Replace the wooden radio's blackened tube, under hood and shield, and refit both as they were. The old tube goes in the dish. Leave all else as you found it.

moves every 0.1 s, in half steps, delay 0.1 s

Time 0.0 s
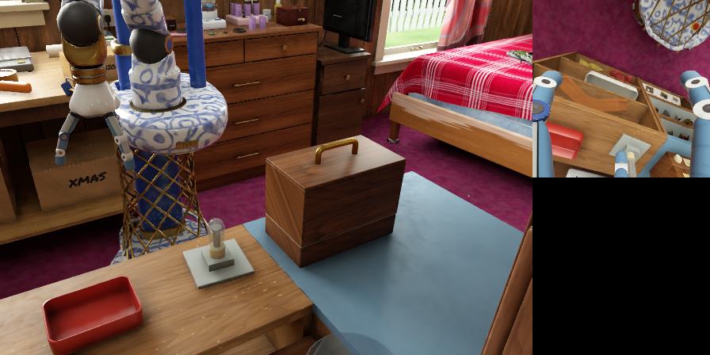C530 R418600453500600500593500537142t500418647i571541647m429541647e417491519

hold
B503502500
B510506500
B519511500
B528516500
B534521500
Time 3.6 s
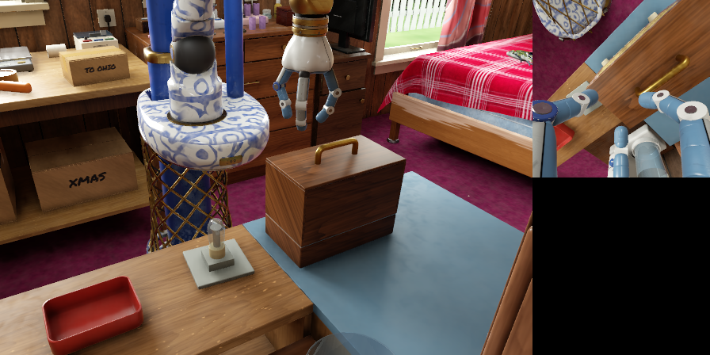C530 R520575440499600500571501429054t500461646i529516646m471516646e470490501

R571478510500534497500t500502500
R564484509500530500500i501501500m499501500
R547502507500522500500
R526518504499512499500
R511516502500506497500
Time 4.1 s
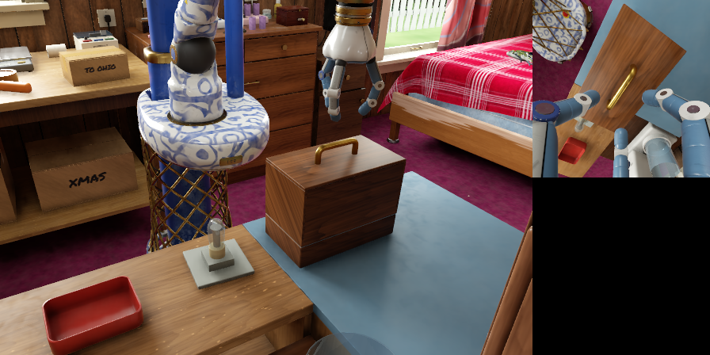C530 R536572443499600500550501413058t500463647i532518647m468518647e478493497

hold
R499500499500500500500
R499498499
hold
R499502499t500503500i497498500m503498500
R493520493t500505500i495497500m505497500
R489540488t500505500
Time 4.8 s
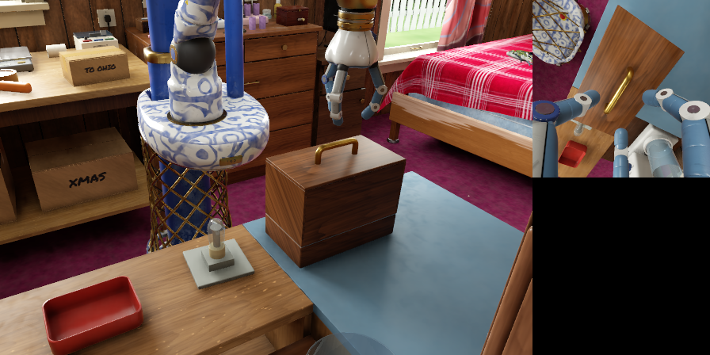C530 R537574443500600500549500413057t500464647i532518647m468518647e479494497

R491558489t500505500i495497500m505497500
R495568493t500505500i495497500m505497500
R497558497499500499500t500505500i495497500m505497500
R499542501t500505500i495497500m505497500
R499522501t500505500i495497500m505497500
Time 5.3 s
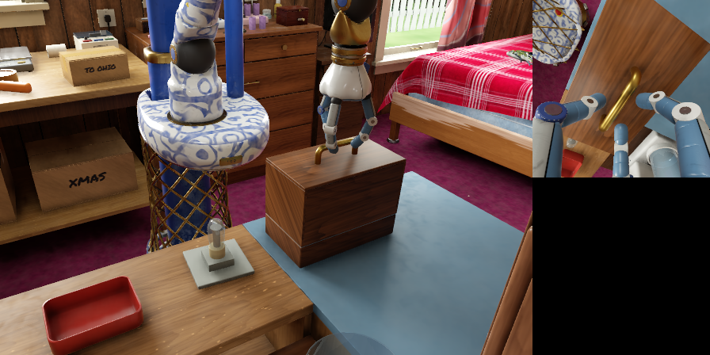C530 R535589441500600500549500413040t500472647i524514647m476514647e481496493

Rt500505500i495497500m505497500
Rt500505500i495497500m505497500
Rt500505500i495497500m505497500
Rt500505500i495497500m505497500
Rt500505500i495497500m505497500
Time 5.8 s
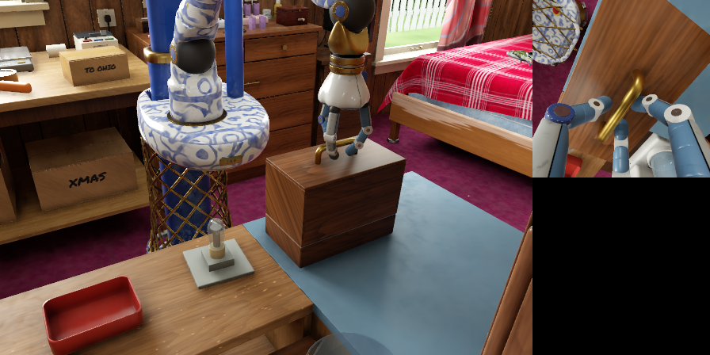C530 R535591441500600500549500413022t500480647i516509647m484509647e481496492

Rt500505500i495497500m505497500
Rt500505500i495497500m505497500
Rt500505500i495497499m505497499
Rt500505500i495497499m505497499
Rt500499500i495497500m505497500
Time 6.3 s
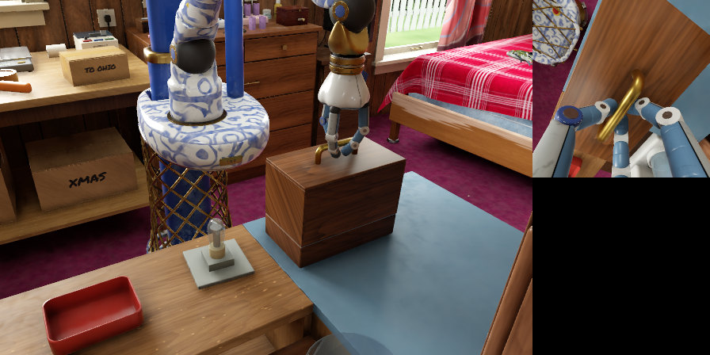C530 R535591441500600500549500413008t500487647i510506647m490506647e481496492

hold
Rt500503499i499499499m501499499
Rt500515494i487492490m514492490
Rt500524487i475486479m525486479
Rt500529481i469482470m531482470
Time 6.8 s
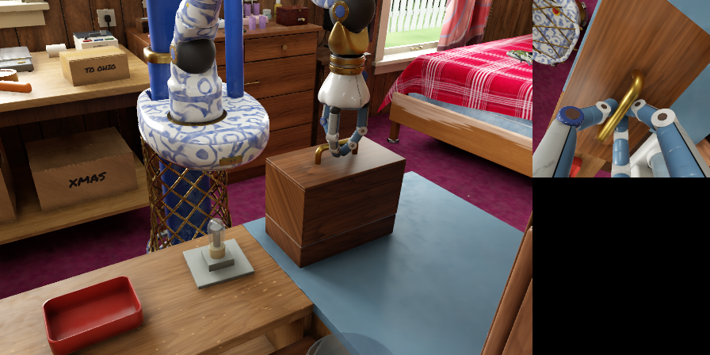C530 R535592441500600500549500413000t500489647i506503646m494503646e481497492

hold
Ri470483472m530483472
hold
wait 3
R500494500
hold
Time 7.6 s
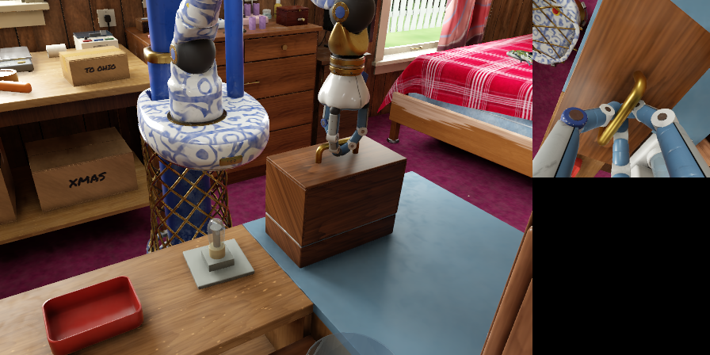C530 R535592441500600500549500413000t500492645i505502645m495502645e481497492

R500494500
hold
hold
R499484501
R499468501
R499448501
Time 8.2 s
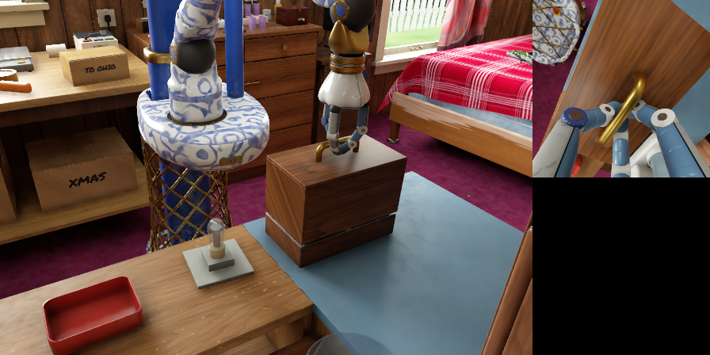C530 R535590441500600500549500413000t500492645i505502645m495502645e481496493

R500428500
R501408501
R506396505
R522402520
R543418536
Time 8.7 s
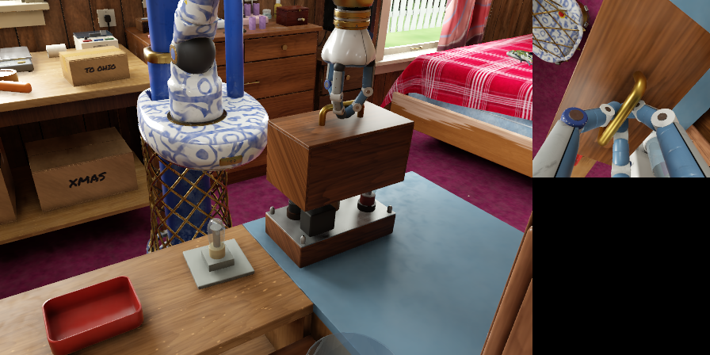C530 R536570441501600499549499413000t500493645i505502645m495502645e478493497

R565448553
R577476564
R583494569
R585500570
R585502570
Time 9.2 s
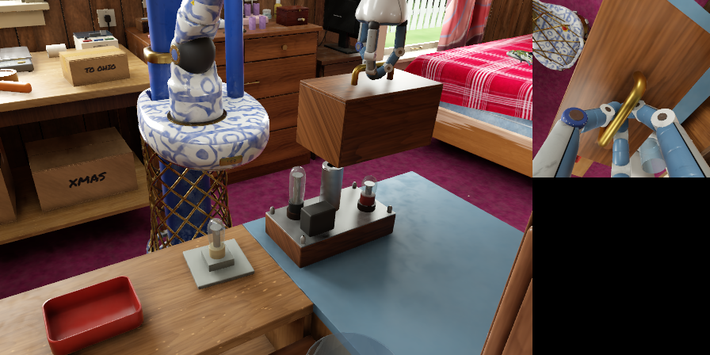C530 R553558455500600499549500413000t500493645i505502645m495502645e485494500

R583502569t500497502i501501502m499501502
R583504569t500501500i497499499m503499499
R582510568t500512493i484491489m516491489
R574532561t500524484i472484475m528484475
R562556553t500527481i469482470m531482470
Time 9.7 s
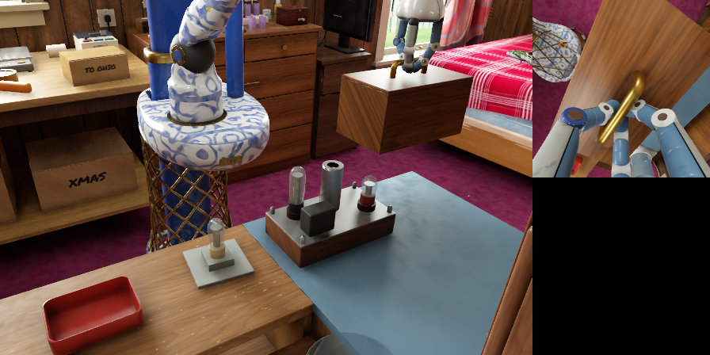C530 R576560474499600499549500413000t500491647i506503646m494503646e500501502

R542580535i470483471
R521596516i470483472e515518489
R506604505m530483472
R500604500
R499594499
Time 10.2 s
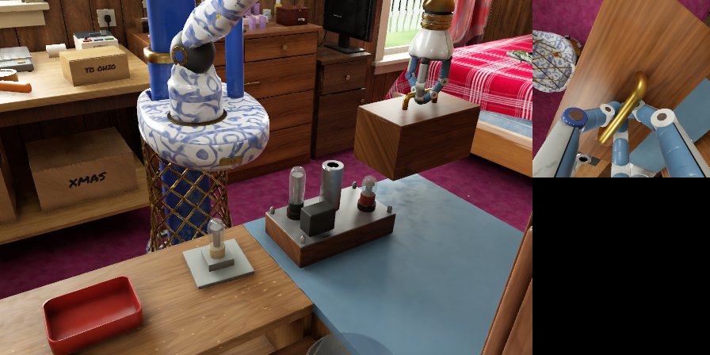C530 R587583483499600499549500413000t500493645i505502645m495502645e509509502

R497582497
R497558497
R496536499501500499500
R497522500
R499516499
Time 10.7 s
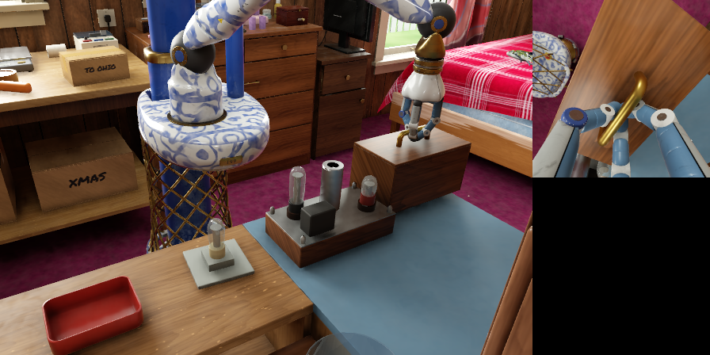C530 R586603482500600500549500413000t500493645i505502645m495502645e512513500

R500508500
hold
hold
R497502500t500520486i475486477m526486477
Rt500499496i495498493m505498493
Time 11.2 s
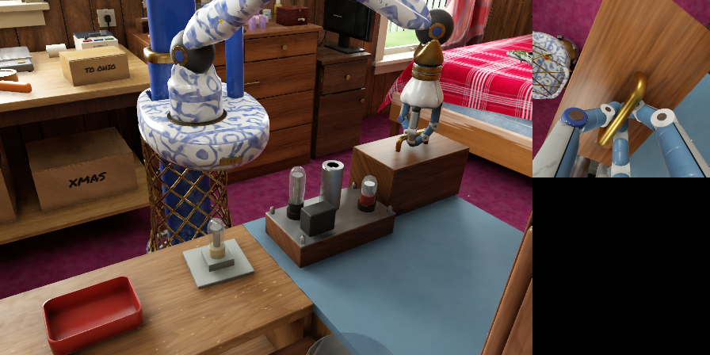C530 R586606482500600500549500413000t500493645i505502645m495502645e512514499

R500500500t500477501i522513501m478513501
R500498500t500471502i530518502m470518502
Rt500471503i530518504m470518504
R500494500t500482501
R500476500m492505500
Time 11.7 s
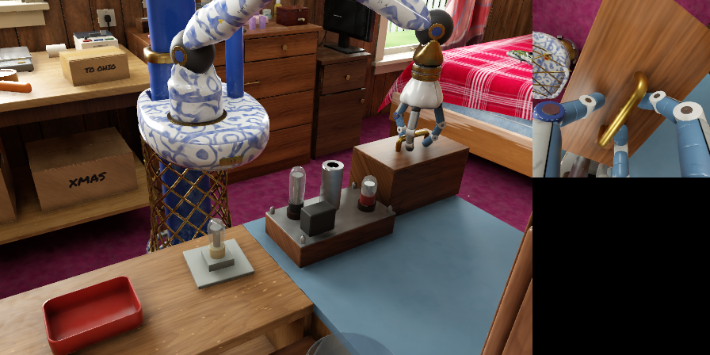C530 R586606482500600500549500413059t500463647i532518647m468518647e512514499

R496456499
R479444487500496500500
R462444474500490500500
R440464459500484500500
R424488450499480501500
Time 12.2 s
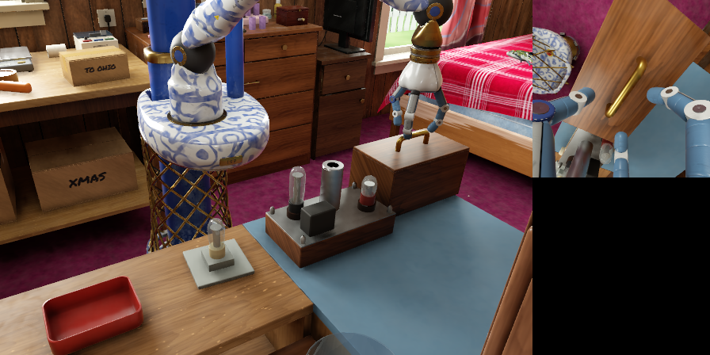C530 R580594479501600500553499415070t500457647i537521647m463521647e504506499

R418498445499478501500
R418498445501478501500
R418498445501480501500
R418498445499480501500
R418498445499478501500
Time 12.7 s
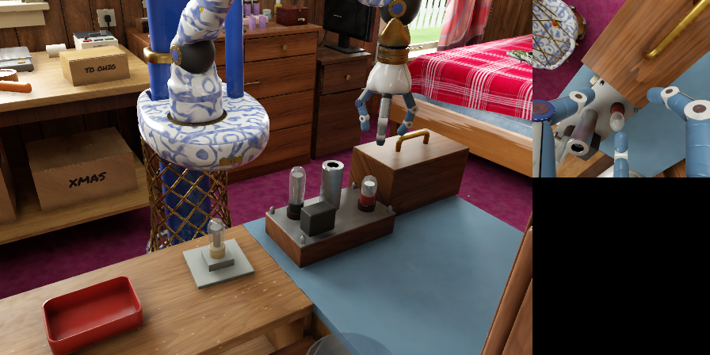C530 R560593465501600500568499426070t500457647i537521647m463521647e491499496

R419498446500478503500
R422498449500480503500
R429498453499482501500
R444500463500486500500
R462500474501490501500
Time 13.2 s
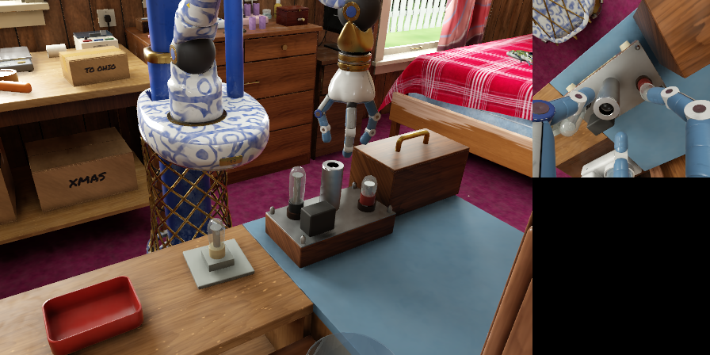C530 R537593450501600499582499442070t500457647i537521647m463521647e478495494

R482500487
R496500496
hold
hold
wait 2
R500502500
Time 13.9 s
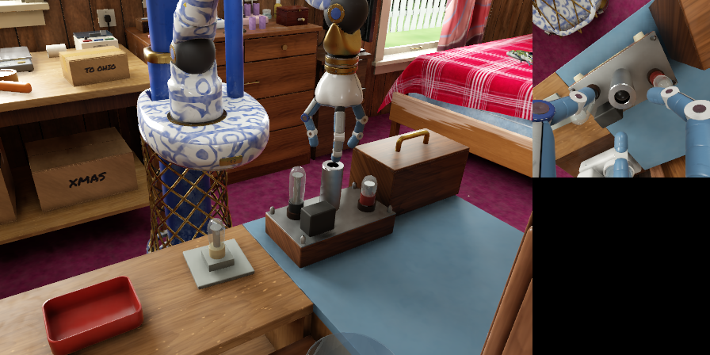C530 R534593448500600500583500445070t500457647i537521647m463521647e477495493

hold
hold
hold
R499518501t500505500i496498500m504498500
R499538501
R500552500499500499500t500505500i495498500m504498500
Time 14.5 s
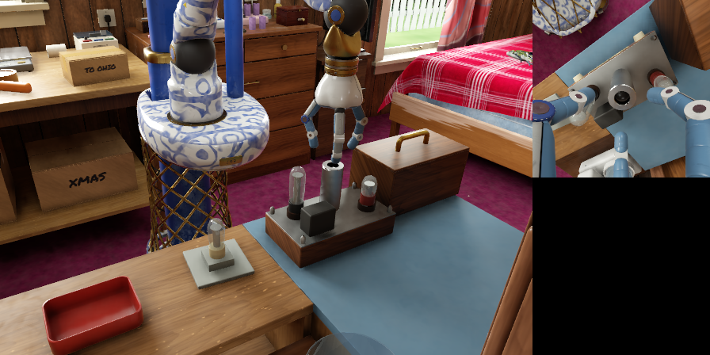C530 R534596448500600500583500444066t500459647i536520647m464521647e478496492

R500558500t500505500i495497500m504497500
R500548500t500505500i496497500m504497500
R500536500t500505500i496497500m504497500
R500518500t500505500i495497500m505498500
Rt500505500i495498500m505498500
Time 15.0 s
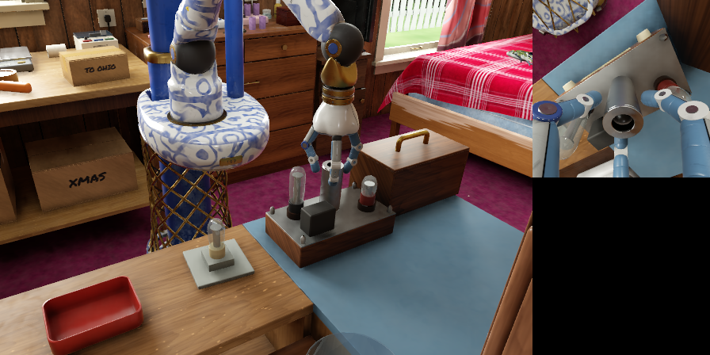C530 R534609448500600500583500444052t500467647i529517647m470517647e481499488

Rt500505500i495498500m505498500
Rt500505500i495497500m504497500
Rt500505500i495497500m504497500
Rt500505500i500500499m500499500
Rt500503499i495497498m505498498
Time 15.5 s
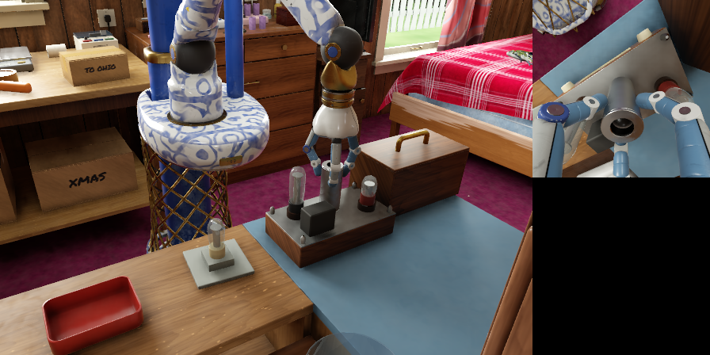C530 R534609448501600500583499445041t500473647i525514647m474515647e481499488

Rt500508496i489493495m511494495
Rt500512494i482490492m518490492
Ri482490492m518490492
R500498500
R500486500
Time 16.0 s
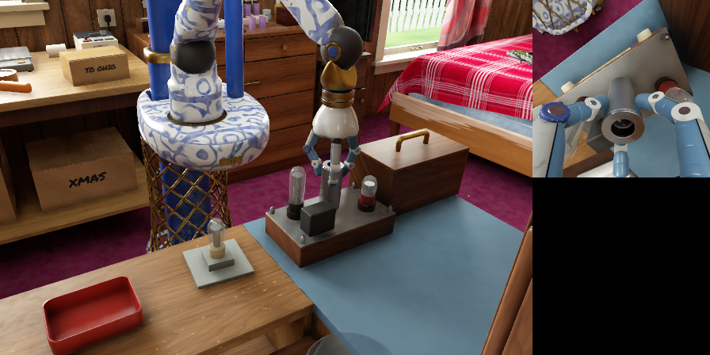C530 R534609448501600500583499445038t500475646i523513646m475514646e481499488

R500468500i483491493
R497444500
R499424499
R499406501
R501400496
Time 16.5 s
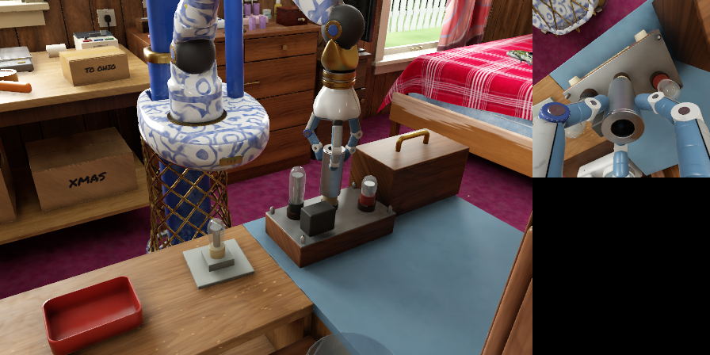C530 R534598448501600499583499444037t500475646i523513646m475514646e478495493

R508424473
R517460445e511520464
R523512427e524540438
R524552419
R525570418
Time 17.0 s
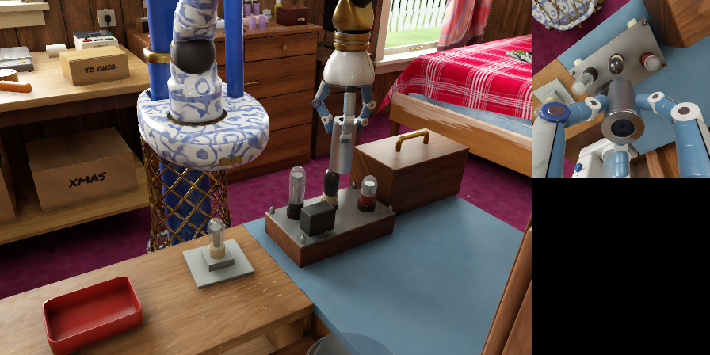C530 R537583438501600500583500445037t500475646i523513646m475514646e478497489

R524572419i483492493m518492493
R523578424
R522584431
R517590448497500500500
R511590467
